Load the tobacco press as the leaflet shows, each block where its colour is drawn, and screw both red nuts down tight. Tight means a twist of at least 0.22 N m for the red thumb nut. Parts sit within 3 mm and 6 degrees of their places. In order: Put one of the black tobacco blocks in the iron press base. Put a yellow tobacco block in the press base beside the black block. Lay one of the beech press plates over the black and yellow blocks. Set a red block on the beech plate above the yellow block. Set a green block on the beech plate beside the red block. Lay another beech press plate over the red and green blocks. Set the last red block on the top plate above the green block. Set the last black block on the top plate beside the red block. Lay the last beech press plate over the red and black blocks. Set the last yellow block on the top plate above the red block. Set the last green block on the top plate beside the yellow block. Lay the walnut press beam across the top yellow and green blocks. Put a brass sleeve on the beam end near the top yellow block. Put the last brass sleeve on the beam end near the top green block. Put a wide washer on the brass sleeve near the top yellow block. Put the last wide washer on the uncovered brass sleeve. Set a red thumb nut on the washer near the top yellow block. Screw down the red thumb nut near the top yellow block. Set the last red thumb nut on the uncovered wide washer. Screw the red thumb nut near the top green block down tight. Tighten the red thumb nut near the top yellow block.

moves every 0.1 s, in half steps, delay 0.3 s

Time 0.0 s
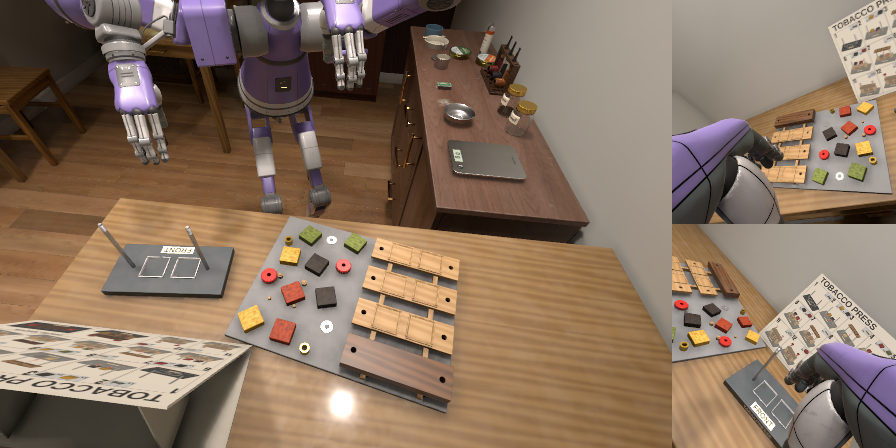C550 R421595387500600500529500404096t515488623i521606624m504606625r487607622e357546461 L506568411500600500471500596096t515512623i521394624m504394625r487393622e563543467

hold
B504501500
B513504500
B525508500
B537511500
B548514501
B555516501
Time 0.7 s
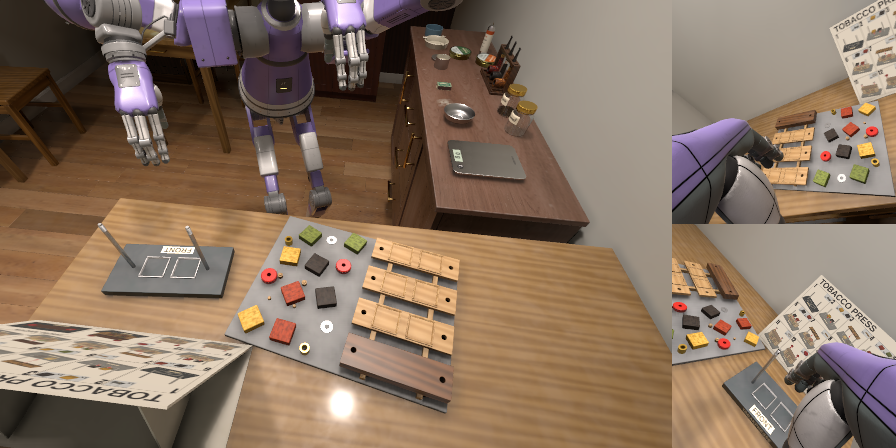C550 R423594383500600500529500404096t515488623i521606624m504606625r487607622e360547457 L508567407500600500471500596096t515512623i521394624m504394625r487393622e566543463

B559518500
B560518500
B558518500
B555516501
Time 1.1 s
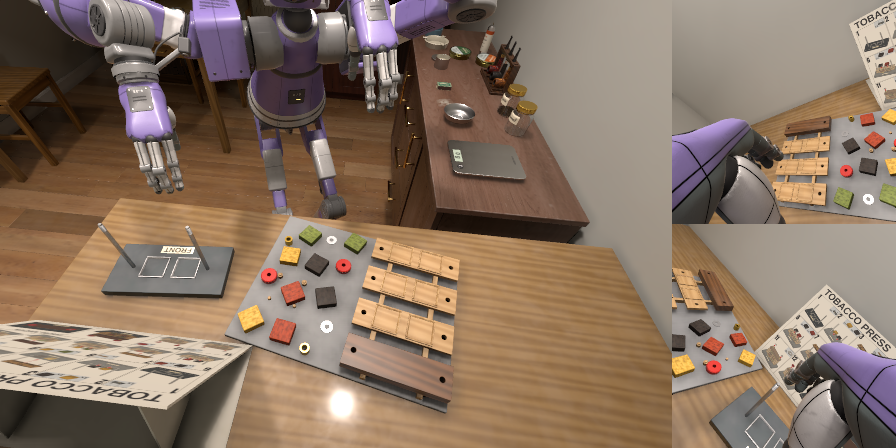C550 R437595362500600500529500404096t515488623i521606624m504606625r487607622e374547437 L522568386500600500471500596096t515512623i521394624m504394625r487393622e579543443

B547514501
B538511500
B526508500
B513504500
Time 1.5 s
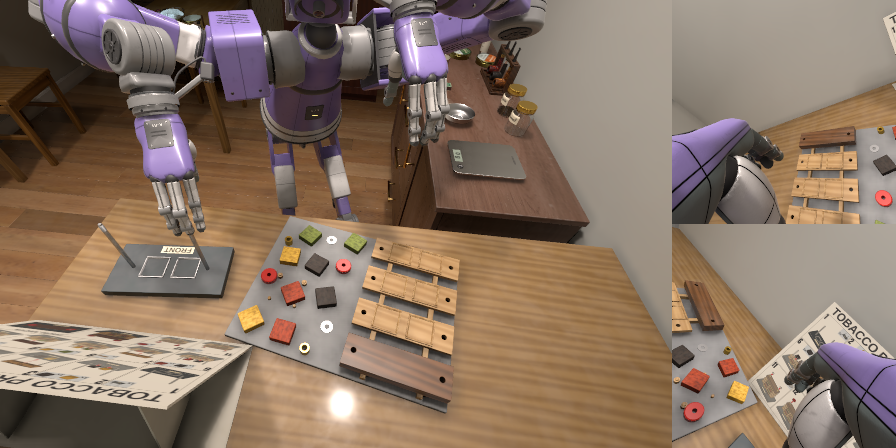C550 R451595341500600500529500404096t515488623i521606624m504606625r487607622e387546416 L536568365500600500471500596096t515512623i521394624m504394625r487393622e593543423

hold
hold
hold
hold
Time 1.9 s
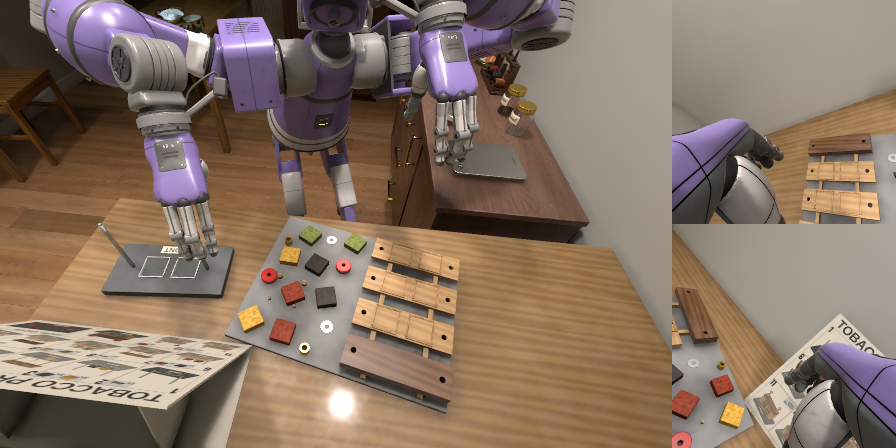C550 R456595335500600500529500404096t515488623i521606624m504606625r487607622e392546409 L540568359500600500471500596096t515512623i521394624m504394625r487393622e597543416

hold
hold
hold
hold
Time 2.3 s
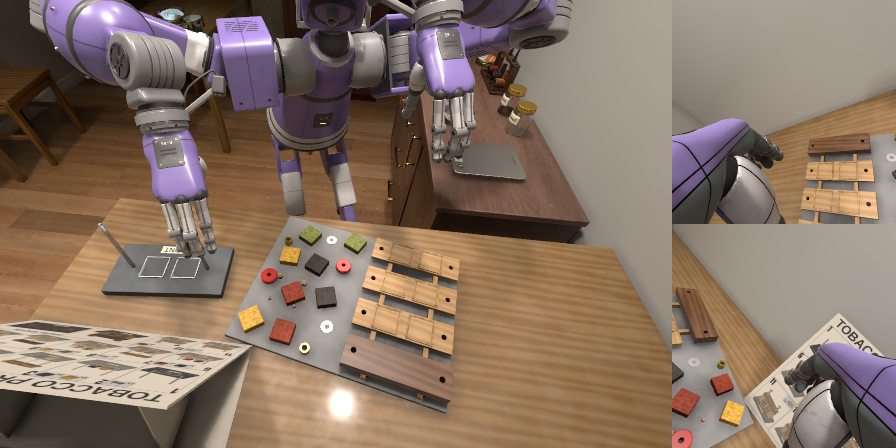C550 R455595336500600500529500404096t515488623i521606624m504606625r487607622e391546410 L540568360500600500471500596096t515512623i521394624m504394625r487393622e597543416

R498500501
R494498500500502500500
R487498501499504498500
R481498501499504498500e490510513
R477498503499504498500e489512515
R473496503500506496500e485516517
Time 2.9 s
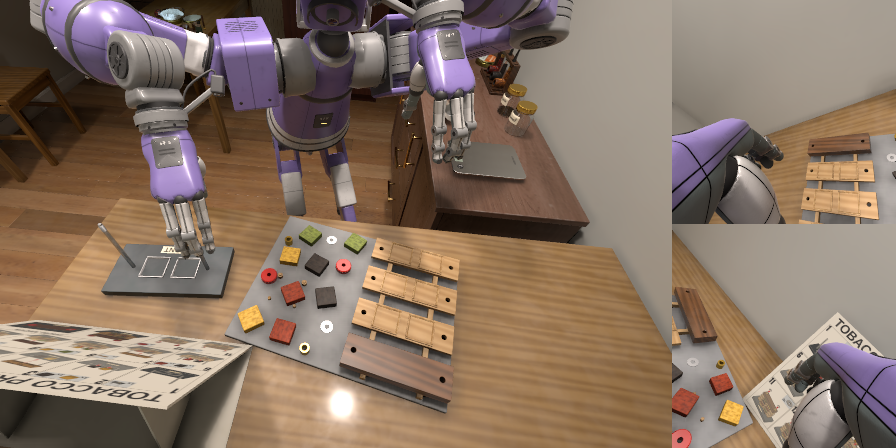C550 R454594336500600500528500404096t515488623i521606624m504606625r487607622e391548410 L540568360500600500471500596096t515512623i521394624m504394625r487393622e597543416

R471498503500506494500e483522518
R469500504500506494500
R470502506500506496500
R473504507501506493500
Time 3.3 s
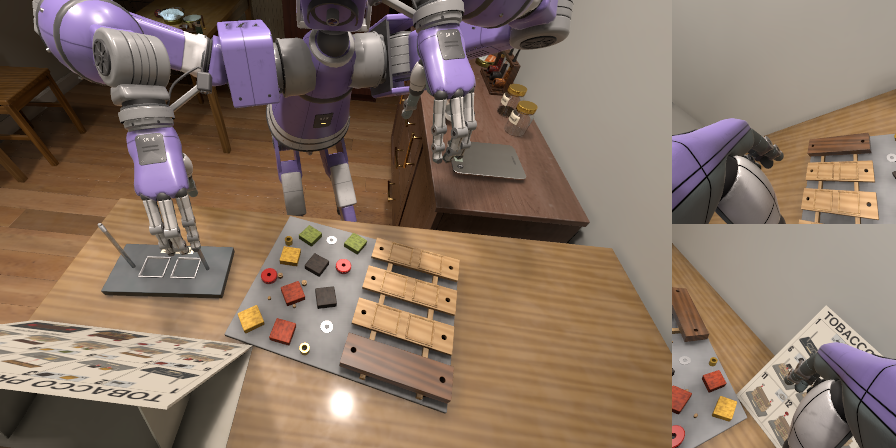C550 R449594336503600499525499403096t515488623i521606624m504606625r487607622e388550413 L540568360500600500471500596096t515512623i521394624m504394625r487393622e597543416

R479506507501504493500e483540511
R483508507503502492500e483546507
R490510506503500492500e487546501
R496510506503498492500e488546498
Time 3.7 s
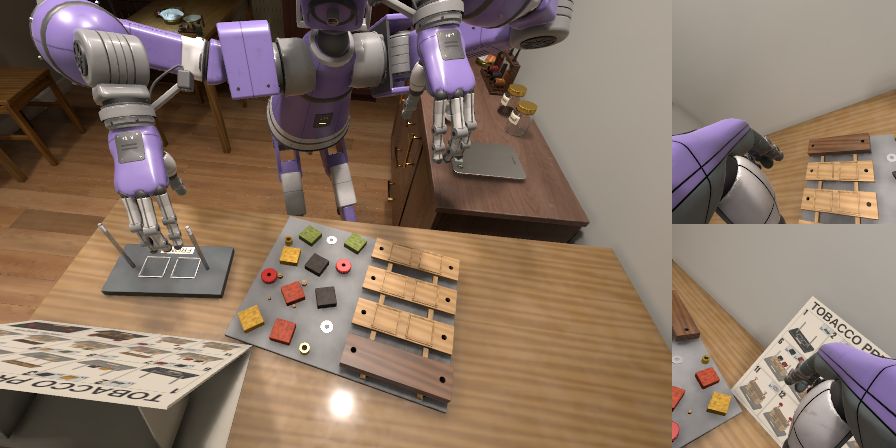C550 R443594337508600499520498402096t515488623i521606624m504606625r487607622e385557417 L540568360500600500471500596096t515512623i521394624m504394625r487393622e597543416

R504510505501494493500e492550490
R512508504501492493500e496546484
R519508503502490495500e500540478
R524506501501488497500e502536473
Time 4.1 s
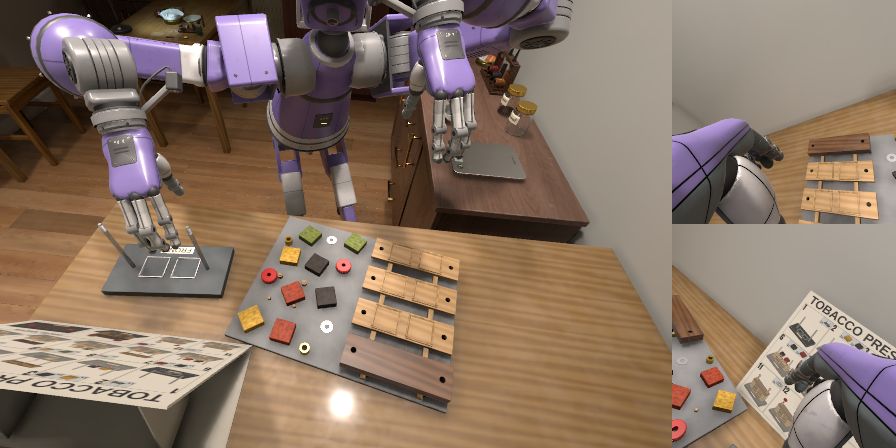C550 R442596339515599501522498402096t515488623i521606624m504606625r487607622e381569417 L540568360500600500471500596096t515512623i521394624m504394625r487393622e597543416

R528502499500486500500e505528470
R533498501500486500500e508522466
R535496501501484502500
R535492501500484504500
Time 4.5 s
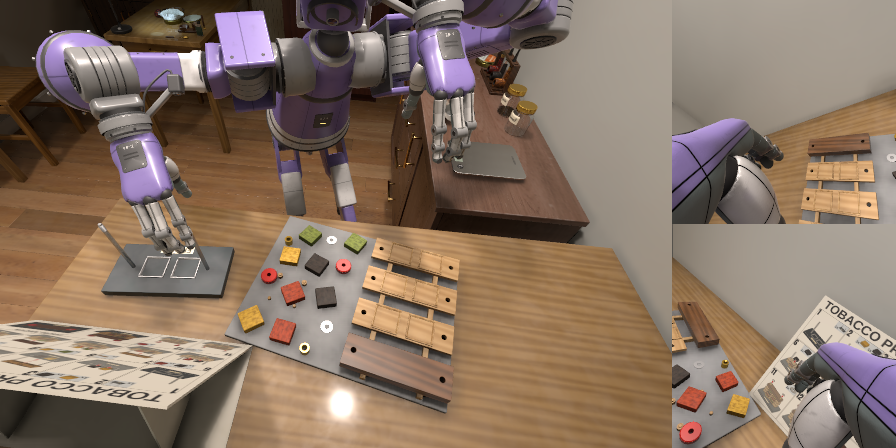C550 R446598339518598503529498404096t515488623i521606624m504606625r487607622e381575413 L540568360500600500471500596096t515512623i521394624m504394625r487393622e597543416

R535490501496484506500e515508463
R531490502496486506500e513494473 Le500496500
R527488502497488508500e513486475 Le498498501
R525486503496488510500e516488472
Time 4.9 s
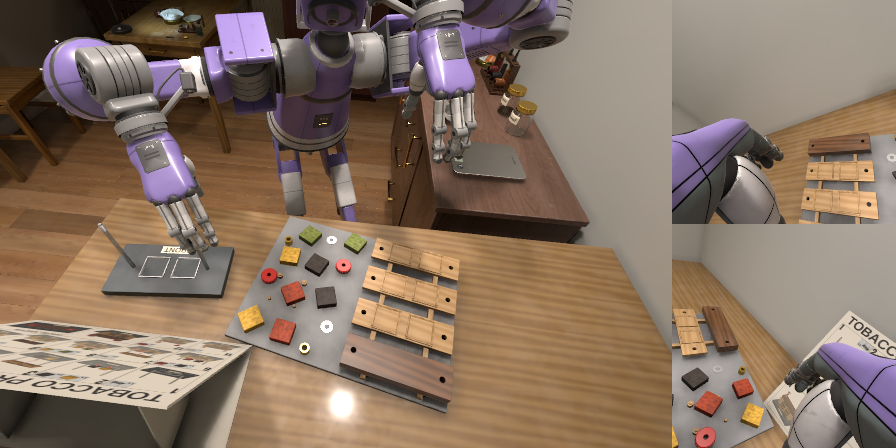C550 R454596340514599504541498409096t515488623i521606624m504606625r487607622e385580403 L540568360500600500471500596096t515512623i521394624m504394625r487393622e597543416

R522486502496488510500e514488477
R518488501498490510500e512486482
R513488501497492508500e512486486
R510490502497494508500e508490488
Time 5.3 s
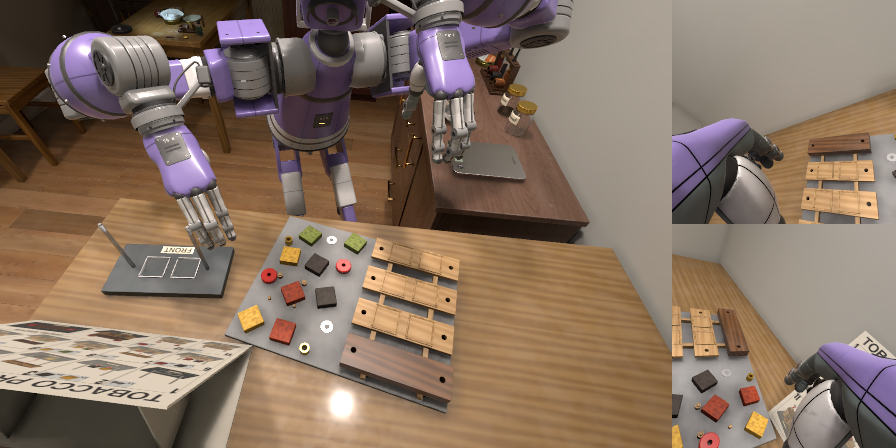C550 R460594340507600503550499413096t515488623i521606624m504606625r487607622e388577398 L540568360500600500471500596096t515512623i521394624m504394625r487393622e597542416

R507490501496496506500e509490490
R507494501498498505500e504490494
R504496500499498503500
hold
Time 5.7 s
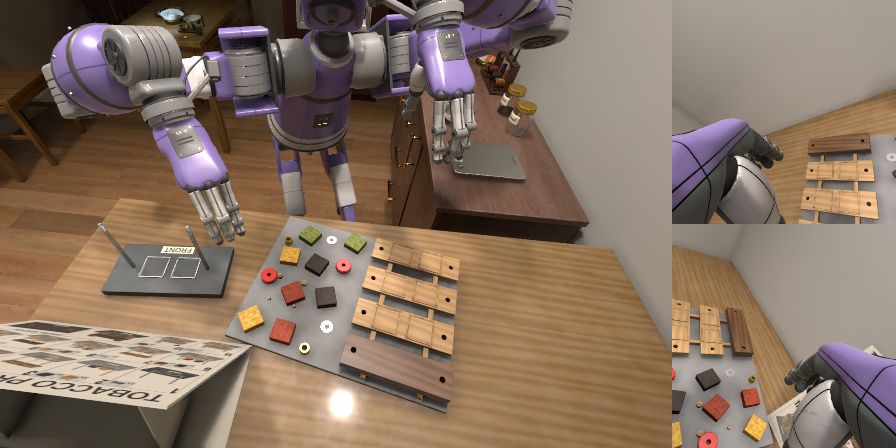C550 R462592340501600501553500415096t515488623i521606624m504606625r487607622e389575396 L540568360500600500471500596096t515512623i521394624m504394625r487393622e597543416

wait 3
Rr500497501
Ri501500500m501500500r500476499
Ri502500500m502500500r501442481
Rr502439455
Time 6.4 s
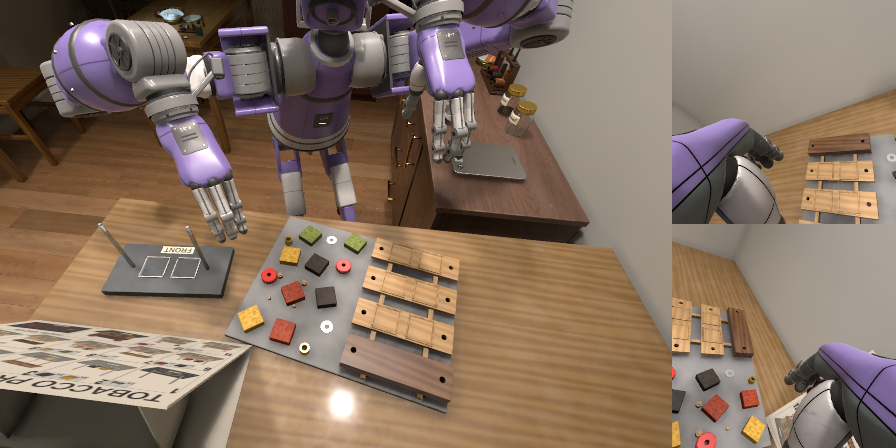C550 R462591340500600500554500416096t515488623i521606624m504606625r487607622e390574395 L540568360500600500471500596096t515512623i521394624m504394625r487393622e597542416

Ri502500500r503461449
Rr502488465
Rr501499485
Rr500500494
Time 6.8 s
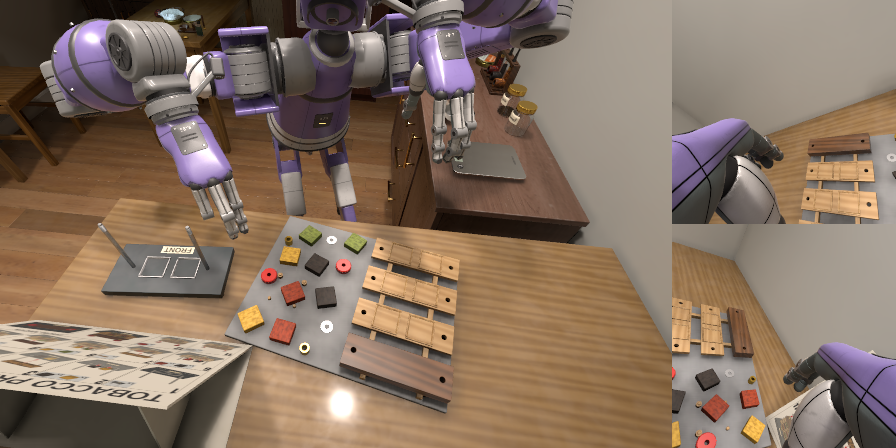C550 R462591340500600500554500416096t515488623i523605624m506606625r489541582e390574395 L540568360500600500471500596096t515512623i521394624m504394625r487393622e597542416

R504504498t500504501i500493501m500496500 L503500503
R514516497500504500500t500509501i500488501m500491500 L514496507
R530530494501508502500t500511501i500486501m500488500 L530492516
R550550490499514503500t500513500i500488500m500488500 L552486526
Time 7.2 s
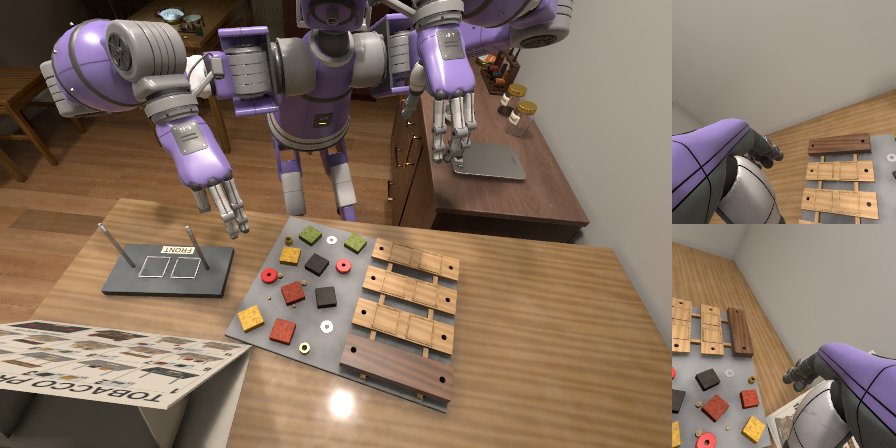C550 R462591340500600500554500416096t515488623i524604625m506606625r490540567e390574395 L540568360500600500471500596096t515512623i521394624m504394625r487393622e597543417

R565566484499518503500t500512500i500489500m500488500 L568482535
R575578482499520503500t500512500i500496500m500488500e542498446 L580480541
R577578481498522501500t500507500i500496500m501495500 L583480544
R579578482496522502500t500501500i500500499 L586478545
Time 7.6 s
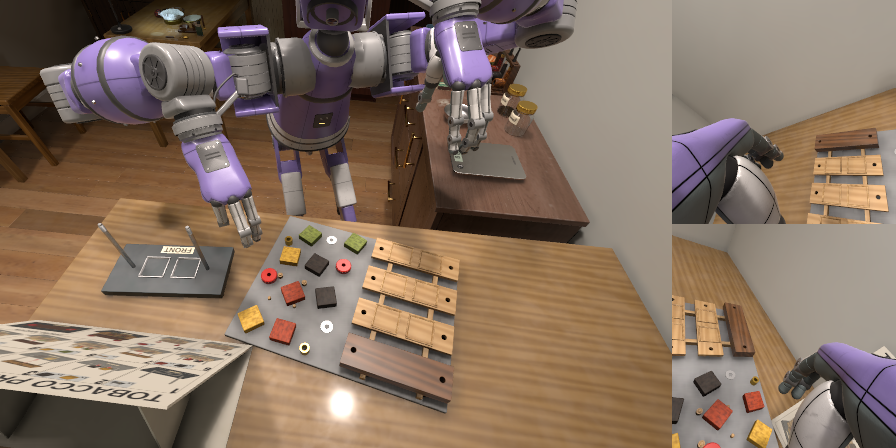C550 R470599338499600500547501412074t515502624i524588626m506593625r490540566e392574391 L548565364500600500471500596096t515512623i521394624m504394625r487393622e602544421

R579580482499522503500t500510500i500494500m500496500r500501499 L586478545e540518566
R579582481499522503500t500501500i500499500m500499500r500501500 L587478544e538522566
R577580481499522503500t500510499i500495500m500495499r500500499 L587478544e532524562
R569576484498520501500t500497500i500501500m500499500r500500501 L585478543e526524558
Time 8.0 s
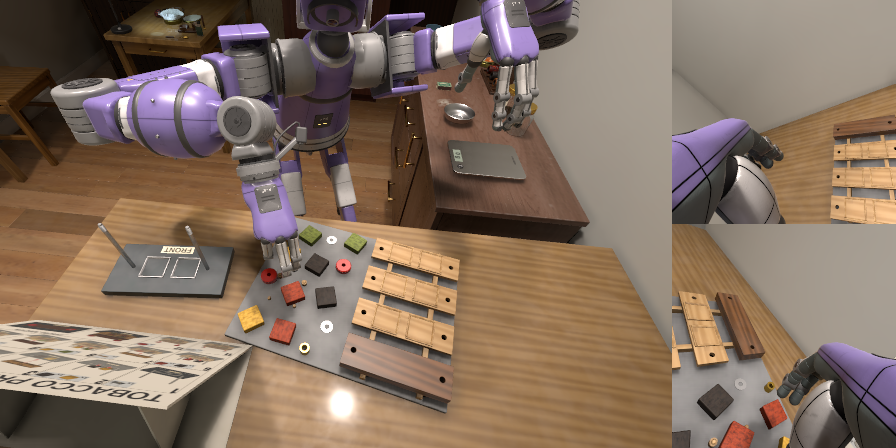C550 R489618334497600500531501405058t515511624i524583625m507585625r490540566e408575374 L568560375500600500471500596096t515512623i521394624m504394625r487393622e614549437

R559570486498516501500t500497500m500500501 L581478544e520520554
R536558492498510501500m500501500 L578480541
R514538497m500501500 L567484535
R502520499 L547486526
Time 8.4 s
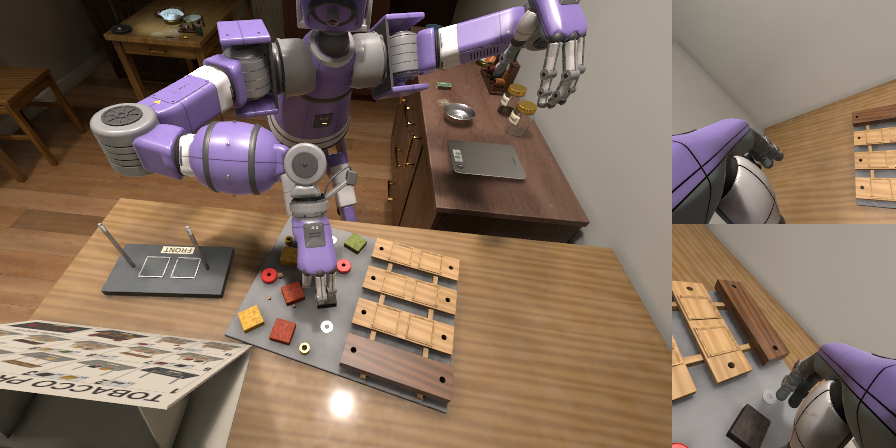C550 R502633331495600500518501402051t515515624i524581625m506581625r490540566e422579365 L585556383500600500471500596096t515512623i521394624m504394625r487393622e619553447

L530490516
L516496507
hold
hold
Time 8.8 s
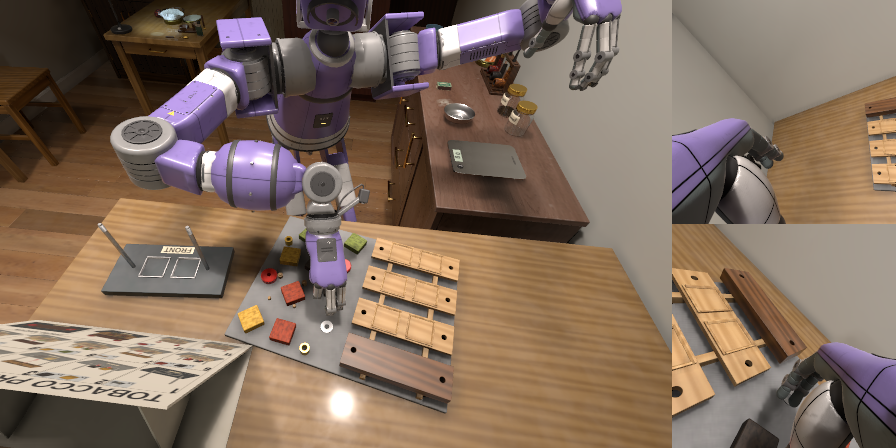C550 R506640330495600499515500401056t515512624i524582625m506583625r490541566e429584362 L597553390500600500471500596096t515512623i521394624m504394625r487393622e622557455

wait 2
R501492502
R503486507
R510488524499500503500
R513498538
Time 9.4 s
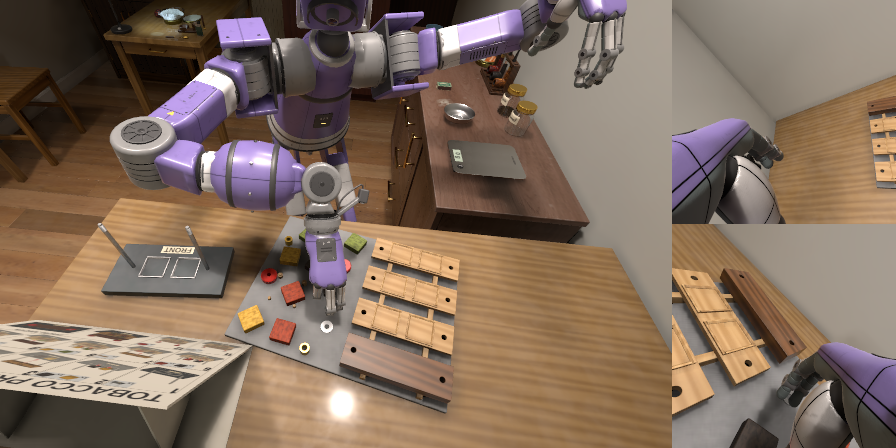C550 R506640330495600499515500401056t515512624i524582625m506583625r490541566e429584362 L599553390500600500471500596096t515512623i521394624m504394625r487393622e622558456

R512508530
R506514515501500502500
R502510506
hold
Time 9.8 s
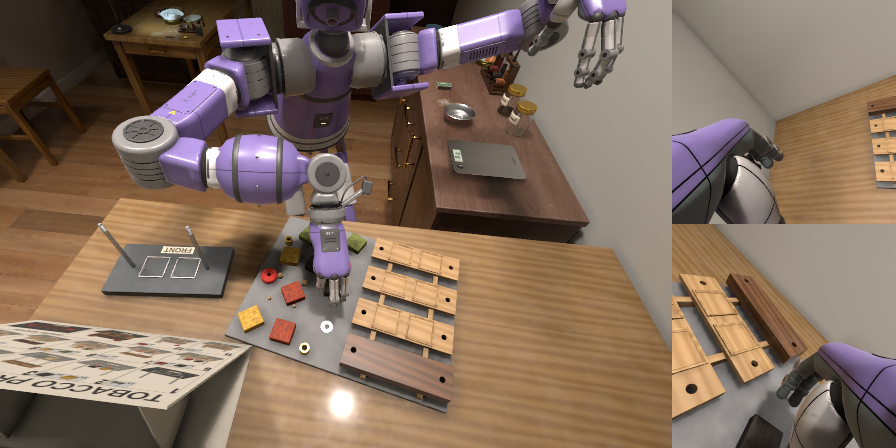C550 R507638335494600499515500401056t515512624i524582625m506583625r490541566e430583361 L599553390500600500471500596096t515512623i521394624m504394625r487393622e622558456

hold
R498512501t500503500i500497500m500497500
R498522501t500505500i500495500m500495500
R500524500t500505500i500495500m500495500
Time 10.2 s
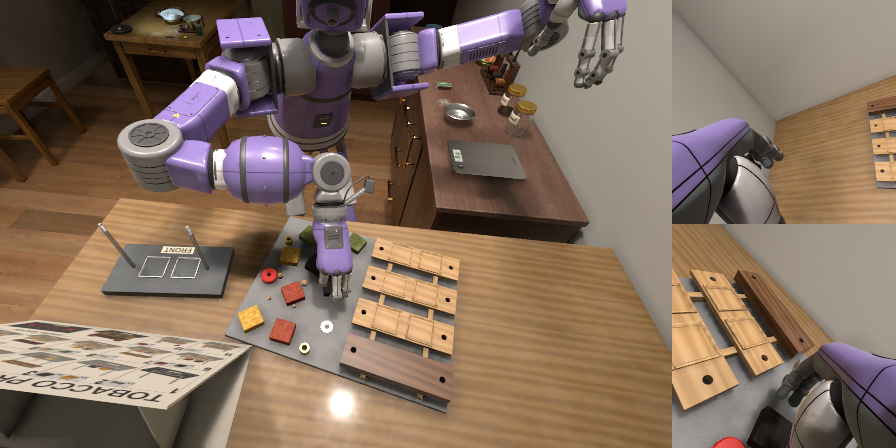C550 R508640337493600499515500401056t515512624i524582625m506583625r490541566e432584361 L599553390500600500471500596096t515512623i521394624m504394625r487393622e622558456

R500518500t500505500i500495500m500495500
Rt500504500i500495500m500495500
R500502500t500504500i500495500m500495500
Rt500504500i500495500m500495500
